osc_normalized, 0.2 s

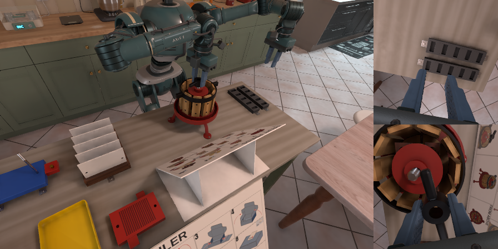R 385 -103 268, -1 0 -100, 99 12 -1, 33. L 476 251 290, -1 -2 -100, -99 13 1, 28. Base. Camera 845 -563 677, -52 47 -71, 62 78 6

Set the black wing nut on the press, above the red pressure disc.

[-0.003, 0.209, 0.026, 0.001, -0.006, 0.049, 0.99, 0.000, 0.000, 0.000, 0.000, 0.000, 0.000, 0.50, 0.000, 0.000, 0.000]
